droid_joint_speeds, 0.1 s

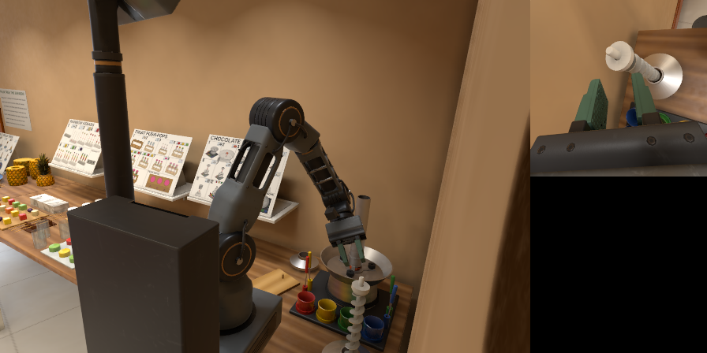R joints 25 20 120 -45 76 -6, 292 -251 295, -63 -47 -62, -28 88 -39, 32. Torso joints 580. Base. Camera -481 -359 727, 86 42 -28, 44 -90 4

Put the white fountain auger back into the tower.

[0.13, -0.23, 0.29, -0.43, 0.02, -1.03, 0.66, 0.000, 0.000, 0.000, 0.00]
